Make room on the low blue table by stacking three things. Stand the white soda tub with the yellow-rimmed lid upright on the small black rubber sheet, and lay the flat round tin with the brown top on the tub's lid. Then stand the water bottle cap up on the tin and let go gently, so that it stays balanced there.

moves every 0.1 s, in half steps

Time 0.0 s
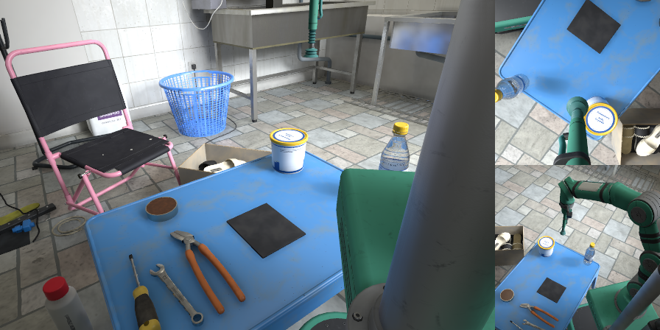C529 R534532429500600500402500517040e562420343

R500498500
R501504504
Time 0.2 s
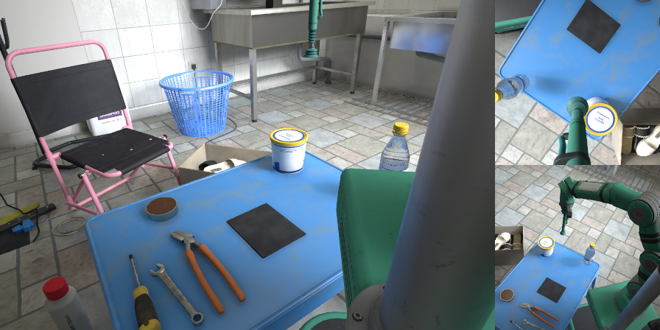C529 R533532429500600500402500517040e562420343

R500514513
R498532527
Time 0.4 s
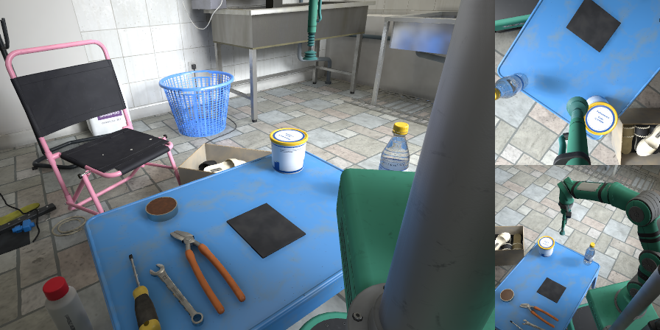C529 R533534431500600500401500517040e561421345

R494550540
R493564552
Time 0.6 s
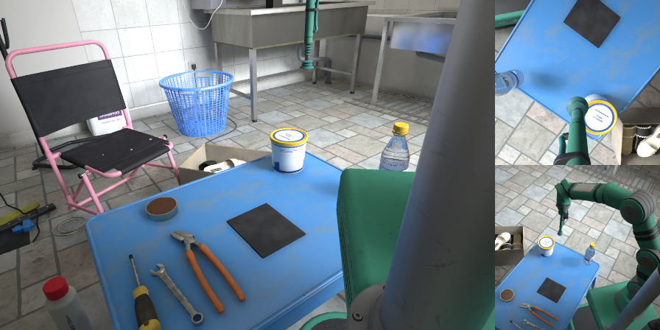C529 R533541436500600499401500517040e560424351

R492572560
R493576565
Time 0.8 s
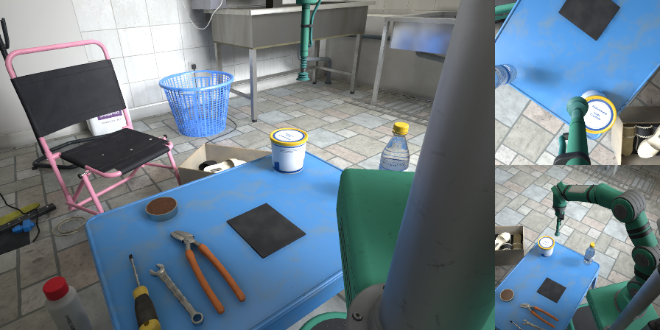C529 R532549443500600499401501517040e558429359

R493576565
R493576565
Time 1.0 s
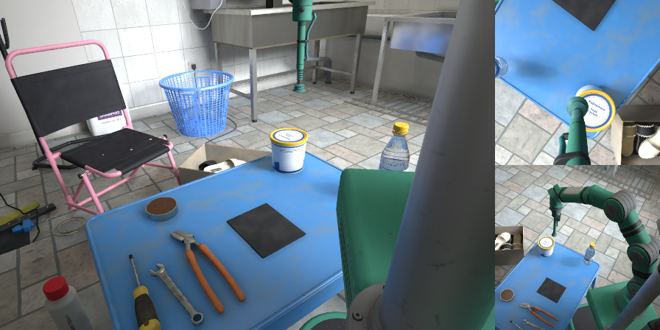C529 R531558450500600499402501517040e556436367

R491576564
R491576564
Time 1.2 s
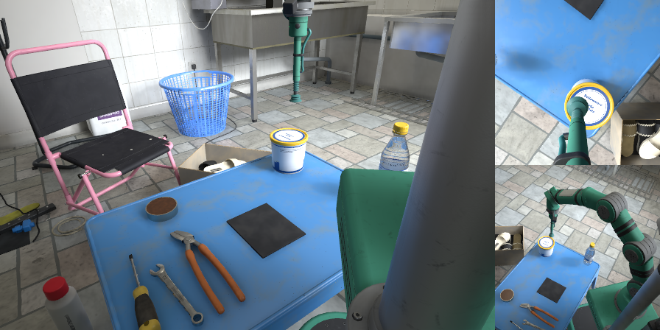C529 R530567458501600498402501517040e554444375

R492576562
R495572553
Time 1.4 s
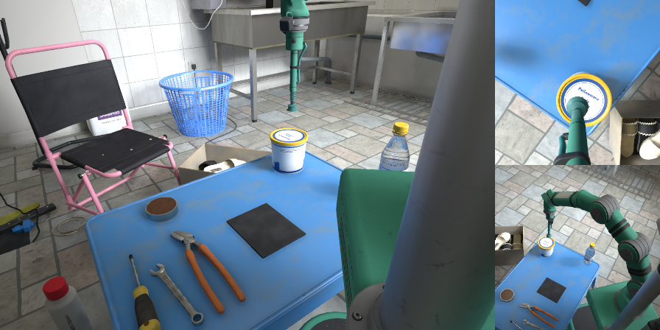C529 R529576464501600498402501517040e552452382

R496564543
R496548528
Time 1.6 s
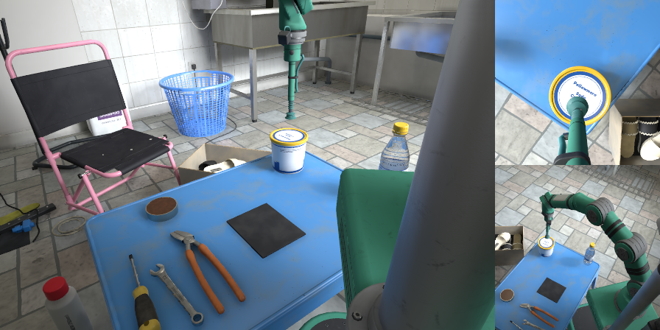C529 R528583468500600499401501517040e551459387

R498532512
R501514502
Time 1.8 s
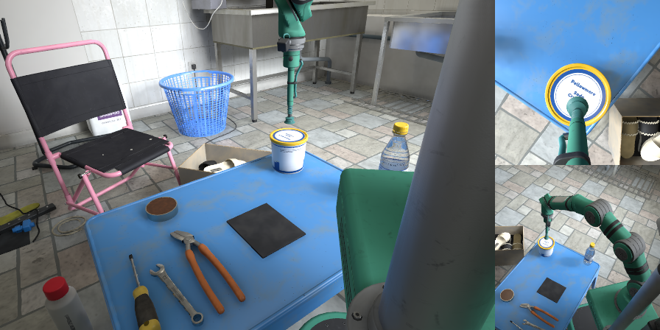C529 R528586469500600499401500517040e551462389

R501504498
R501498498
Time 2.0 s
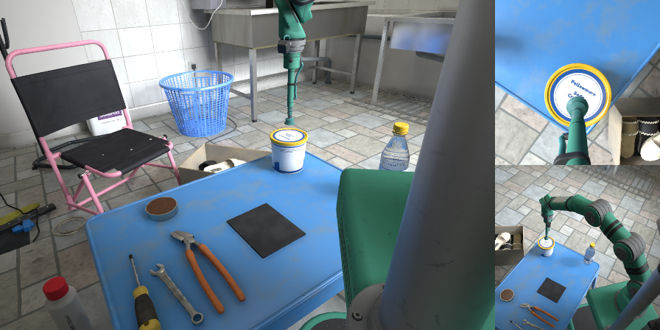C529 R528586469500600500401500517040e551463389

hold
hold
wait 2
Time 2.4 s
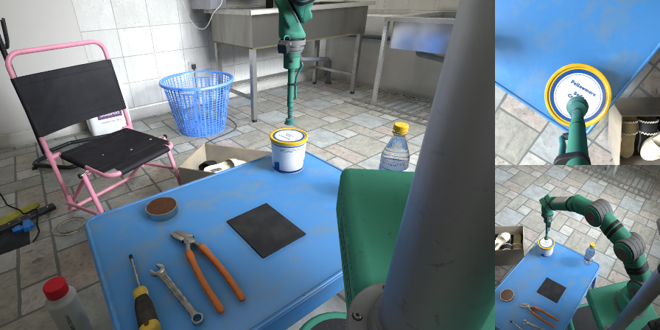C529 R528586469500600500401500517040e551462389

R501494498
hold
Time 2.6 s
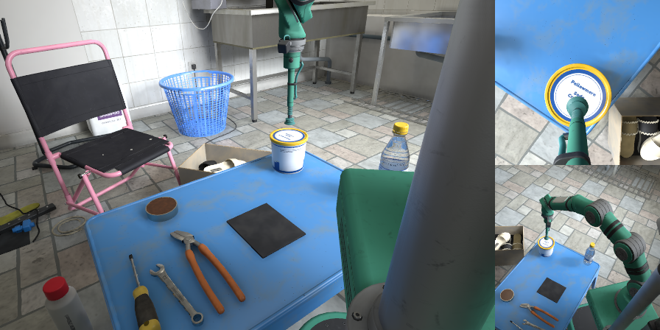C529 R528586469500600500401500517040e551462388

hold
R502498499
R501506498
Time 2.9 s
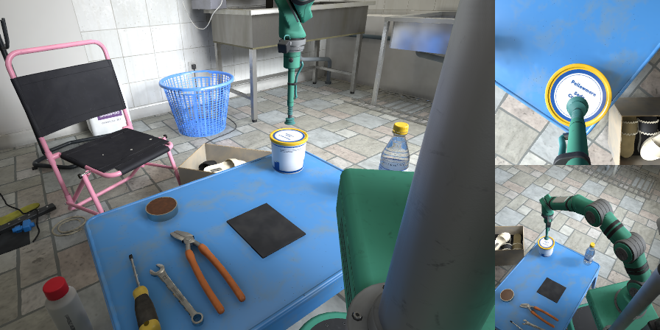C529 R528586469500600500401500517040e551462388

R501516498
R499528498
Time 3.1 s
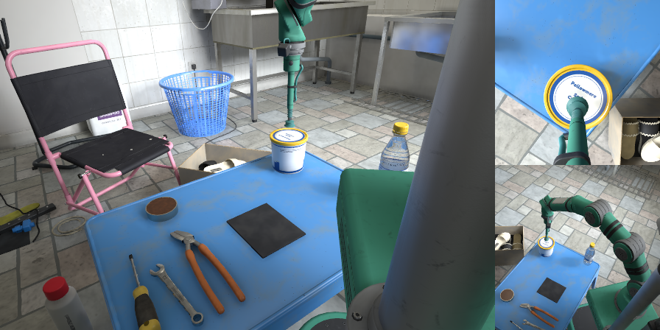C529 R528588469500600500401500517040e551463389

R499534498
R499532498
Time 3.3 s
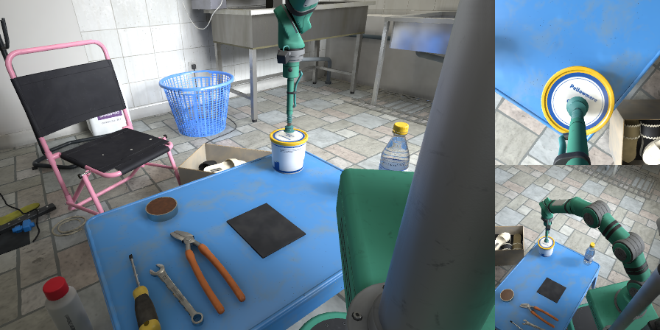C529 R528593469500600499402500517040e550466390

R500524500
R501516498
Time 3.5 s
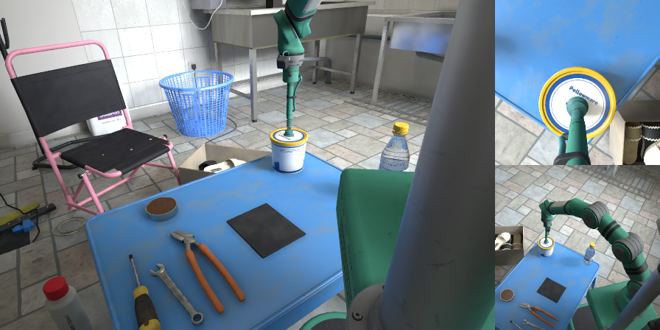C529 R528596469500600500401500517040e550467391

R501508498
hold
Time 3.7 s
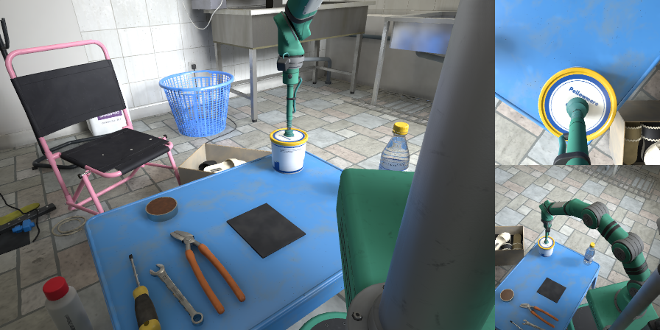C529 R528597469500600500401500517040e550468391

hold
hold
R501500498502500501460
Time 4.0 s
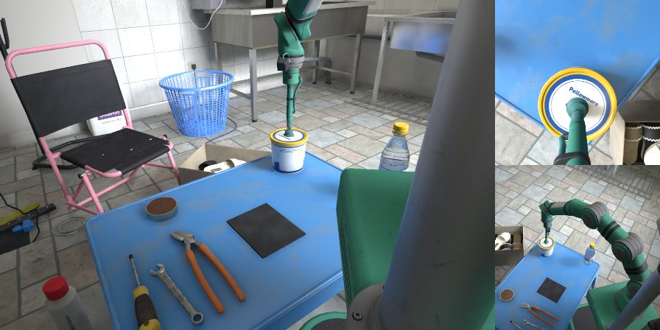C529 R528597469500600500401500517040e550468391

hold
R501498498500500500500
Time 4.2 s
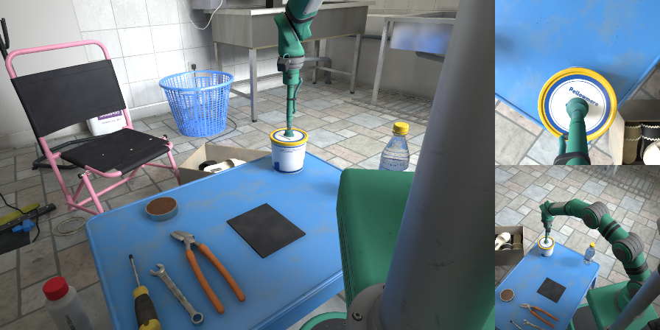C529 R528597469500600501401500517040e550468391

hold
hold
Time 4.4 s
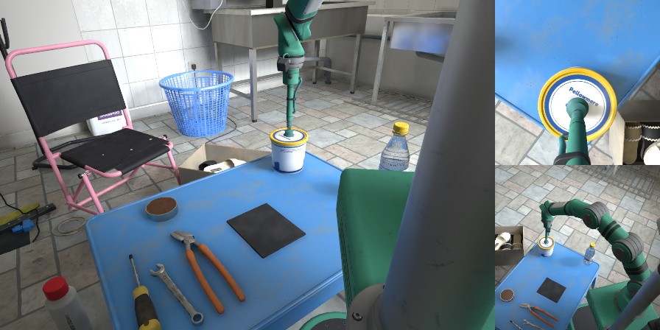C529 R528597469500600500401500517000e550468391

hold
hold
hold
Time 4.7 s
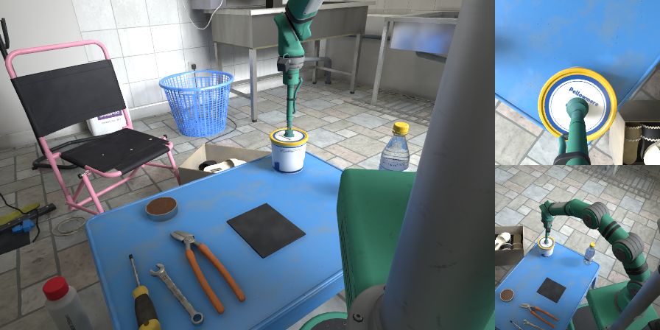C529 R528597469500600500401500517000e550468391

R501486502
R501472498
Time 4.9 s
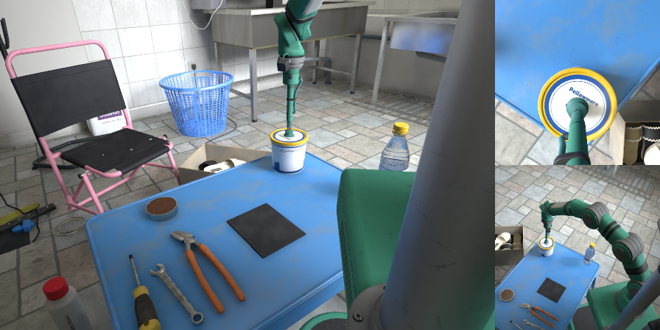C529 R528597468500600500401500517000e550468391

R495450488
R490440470
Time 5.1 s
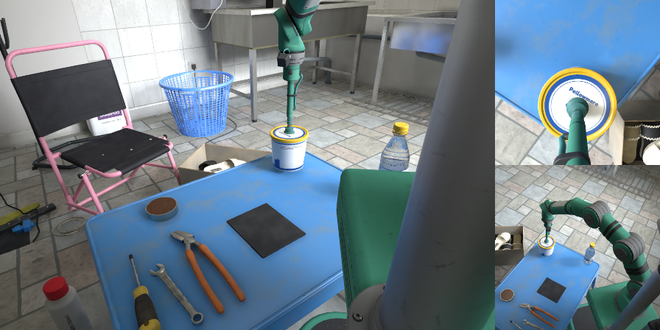C529 R528592467500600500401500517000e550464389

R482444442
R475460417
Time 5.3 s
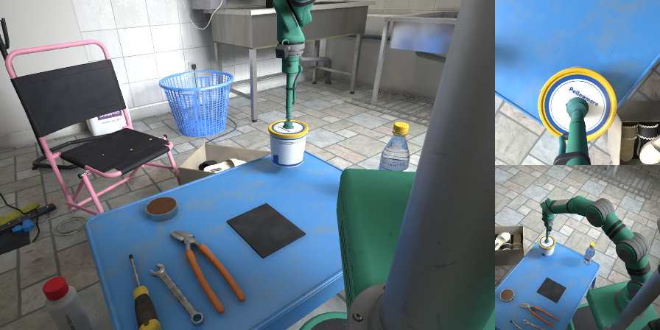C529 R526587461500600501402500517000e550457384

R472476406
R474488405
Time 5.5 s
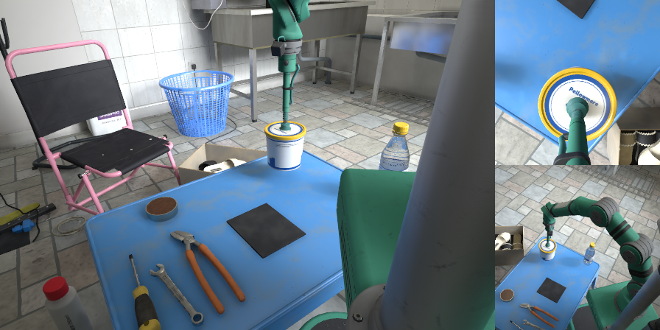C529 R523585453500600501402500517000e549450377

R474494405
R472496404
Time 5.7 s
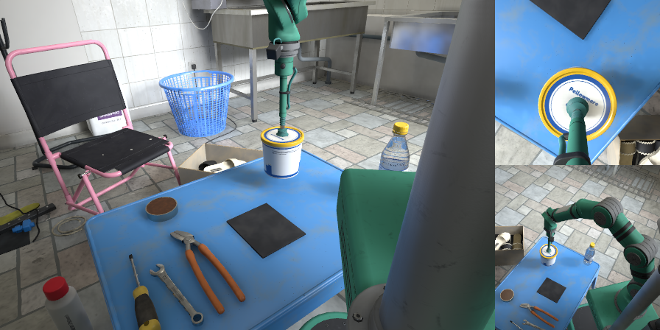C529 R519584440500600501402500517000e547445371

R472498404
R472498404
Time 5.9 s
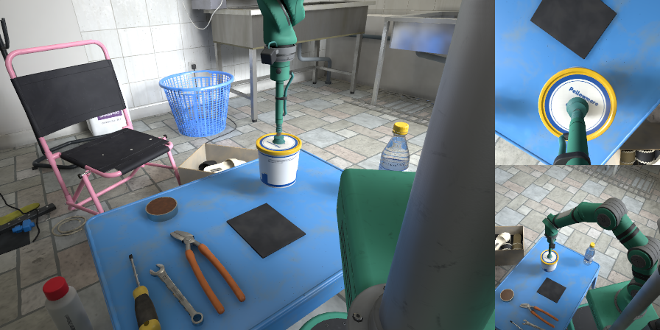C529 R516585429500600501401500517000e546442365

R472496404
R472496404
